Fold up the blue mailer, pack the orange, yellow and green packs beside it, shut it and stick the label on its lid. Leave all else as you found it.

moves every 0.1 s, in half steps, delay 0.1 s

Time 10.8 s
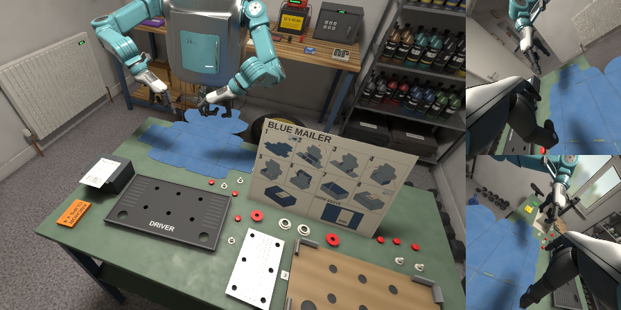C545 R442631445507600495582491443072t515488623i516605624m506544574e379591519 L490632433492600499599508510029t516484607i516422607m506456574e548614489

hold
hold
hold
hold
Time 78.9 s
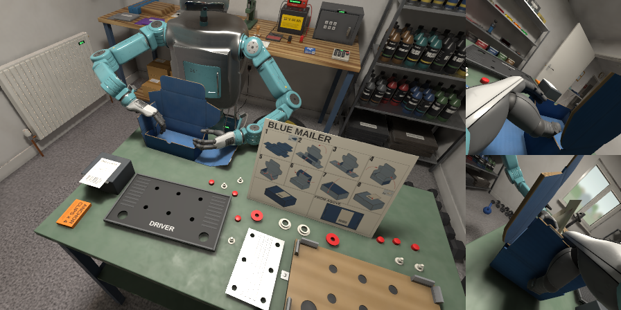C545 R429662451522597489589475463054t515512624i521581625m504581625e361628524 L475659438406512533534509594055t519488625i521419625m508416625e574655500

R502442501489504471500
R504430502488506468500
R504430502487506470500t501504500
R504430502486504469500e486508522
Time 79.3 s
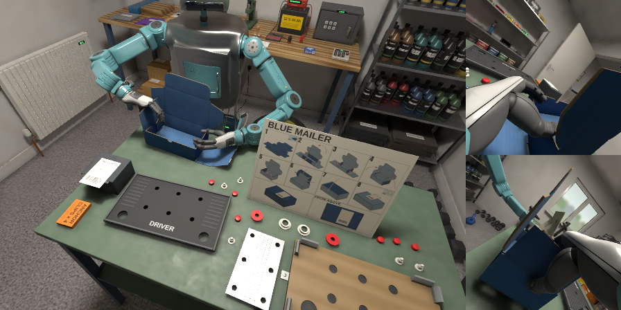C545 R430648451541589480581454463053t515513624i521581625m504581625e358630528 L476659438406512533534509594055t519488625i521419625m508416625e575655500

R491446509488504474500
R459480523495508487500
R433512535500508496500
R422522541502508501500t500501500
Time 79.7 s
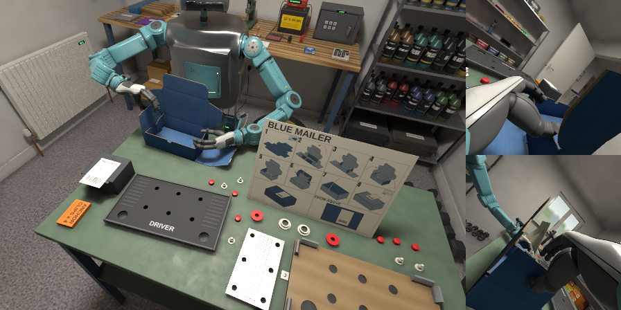C545 R423641456550582473573443462051t516515624i521581625m504581625e352632538 L475659438406512533534509594055t519488625i521419625m508416625e574655500

R421524543503508503500
R421524543503508503500t499499500e466490574
R419524542501508503500t499498500e470486574
R419522542502510501500
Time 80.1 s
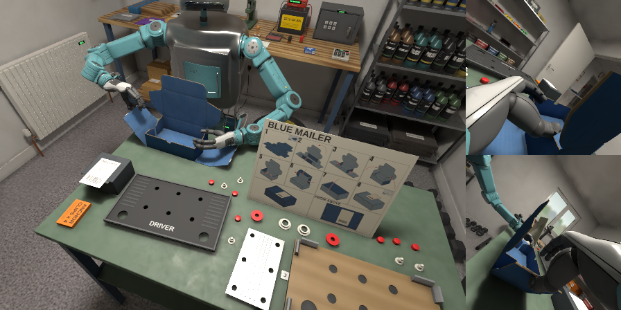C545 R406646465547583471571445457052t515514624i521581625m504581625e344631554 L475659438406512533534509593055t519488625i521419625m508416625e574655500

R420522540504510502500t500498500
R422524541503508503500
R430520536503506503500
R454514523502504501500
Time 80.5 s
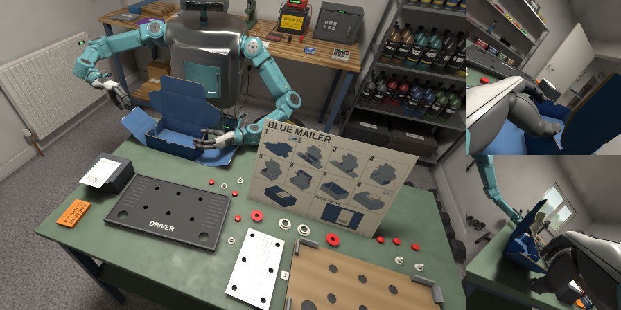C545 R389650474543584469569446451053t515513624i521581625m504581625e341628568 L475659438406512533534509593055t519488625i521419625m508416625e574655500

R479508508502502501500
R493504501
hold
hold
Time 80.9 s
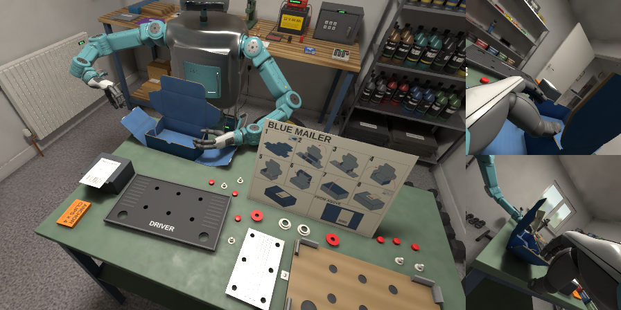C545 R386651475543585469569447451053t515513624i521581625m504581625e341627570 L475659438406512533534509593055t519488625i521419625m508416625e574655500

hold
hold
hold
R503500499
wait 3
R503522495496500494500
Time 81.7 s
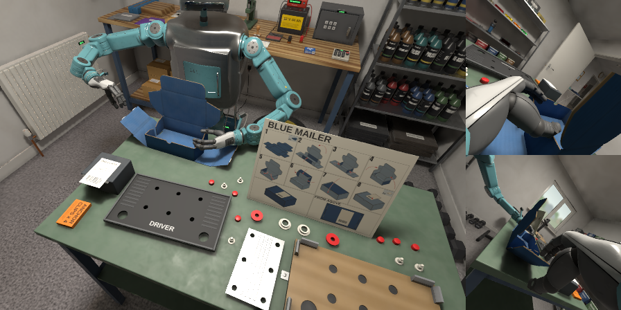C545 R387651475543585469569447450053t515513624i521581625m504581625e341627570 L475659438406512533534509593055t519488625i521419625m508416625e574655500

R506544492493500490500
R508554493492500490500
R510548492492500490500e507526499
R520530485493500490500
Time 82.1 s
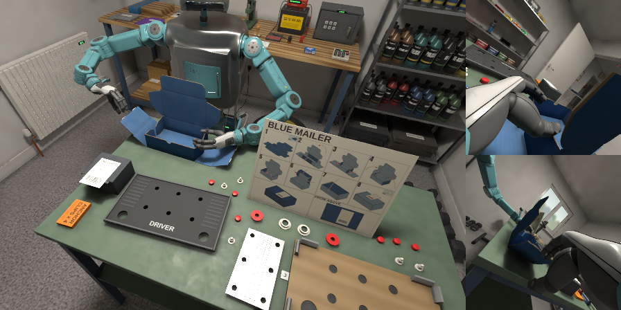C545 R388659474548580465565440453053t515513624i521581625m504581625e342633570 L475659438406512533534509593055t519488625i521419625m508416625e574655500

R531508477496500494500
R539486472499498497500
R544470467502496501500
R549478461501490498500
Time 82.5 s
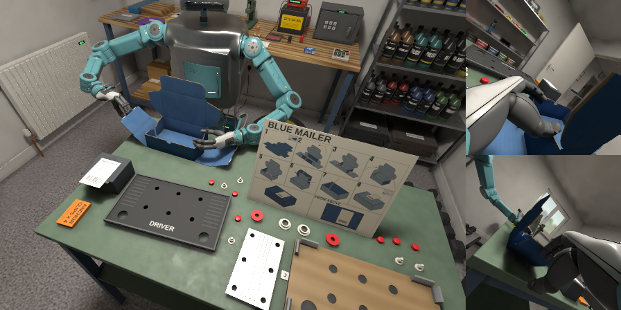C545 R395659470552577463563436455053t515513624i521581625m504581625e344635564 L475659438406512533534509593055t519488625i521419625m508416625e574655500

R556492455496482494500
R557504452492480488500m500501500
R557510452492480488500e539534430
R557514458495482491500e537524433
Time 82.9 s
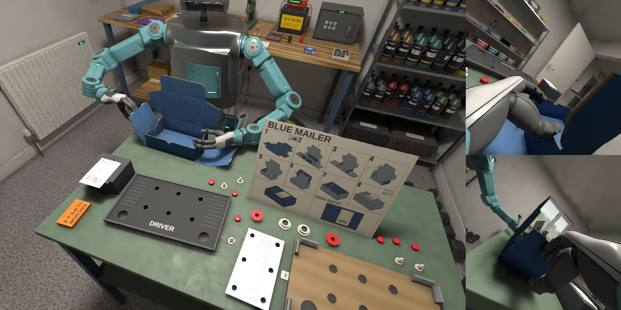C545 R407657461561573468564432465053t515513624i521581625m504581625e351643549 L475659438406512533534509594055t519488625i521419625m508416625e574655500

R555512466497484497500e535514443
R547512475501490503500
R537510482503494508500
R530516487507498514500
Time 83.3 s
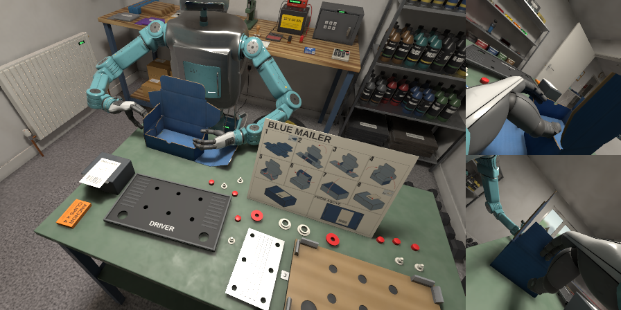C545 R418659455565572473566430473053t515513624i521580625m504582625e356644539 L475659438406512533534509594055t519488625i521419625m508416625e574655500

R527522490508500517500
R519522493507500514500
R511520494507500514500m500501501
R517516492511500523500
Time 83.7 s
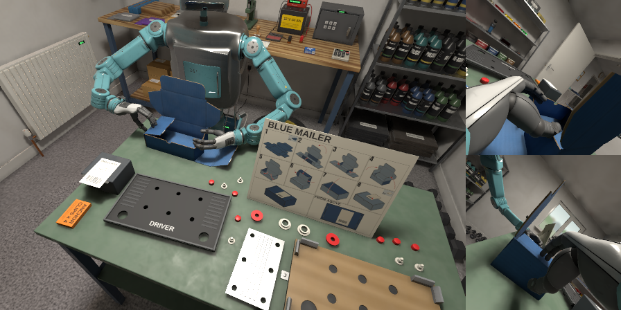C545 R422661454558578477573437471054t515513624i521581625m504582625e357642536 L475659438406512533534509594055t519488625i521419625m508416625e574655500

R526508488515502534500
R530506487517502539500
R528504487517502539500m500497500
R523504489515502535500m500497500e513446458
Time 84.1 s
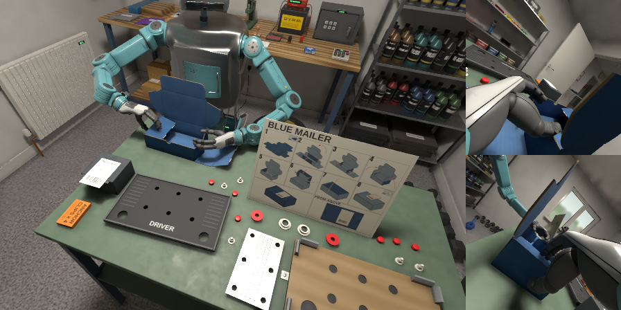C545 R426662452539591484584458466055t515513624i521582625m504583625e359632528 L475659438406512533534509594055t519488625i521419625m508416625e574655500

R520502489513502530500m500497500e514452465
R511502494508502517500
hold
hold
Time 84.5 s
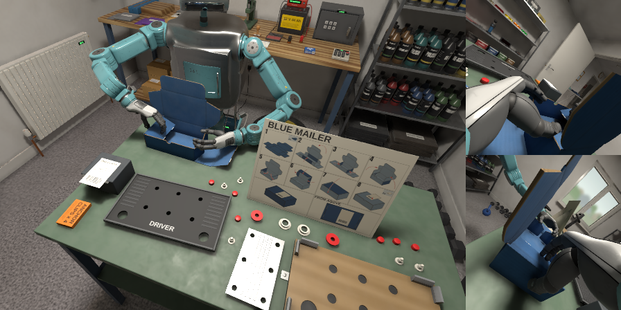C545 R429662451523597490589475462054t515513624i521581625m504581625e361626523 L475659438406512533534509594055t519488625i521419625m508416625e575655500

R499502497
Rt500502500i500498500
R499506497502500505500t500507500i500493500m500499500
R497512497505500509500t500512500i500488500m500499500
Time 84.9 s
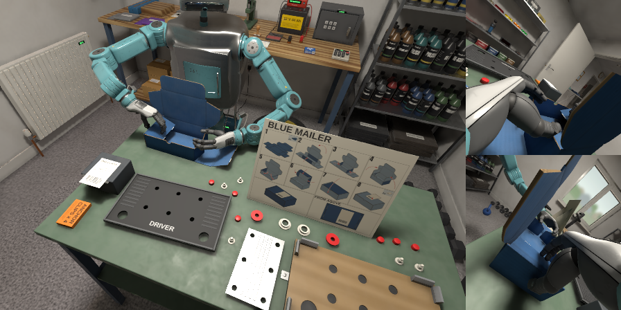C545 R429662451522597490589476462053t515513624i521581625m504581625e361626523 L475659438406512533534509594055t519488625i521419625m508416625e575655500

R497514497506500511500t500511500i500492500m500499500
R497514497505500513500t500501500i500498500m500499500
R496514498505500513500t500503499i500498499m500498499
R496514498506500511500t500505499i500495499m500495500
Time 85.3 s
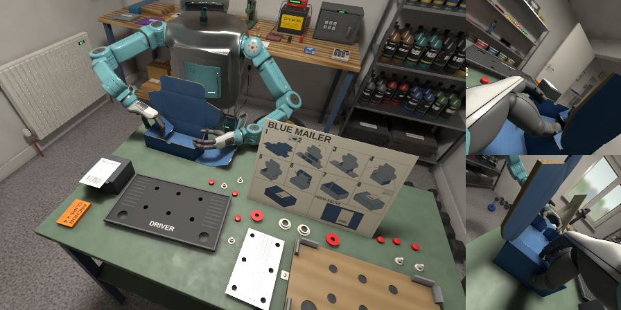C545 R428665451514599494591485462043t515520625i521576626m504580625e362624521 L475659438406512533534509594055t519488625i521419625m508416625e575655500

R496512498506500511500
R496512500506500511500m500497500
R496512500504500511500t500503500i500496500m500498500
R496512500505500509500t500503500i500496500m500498500
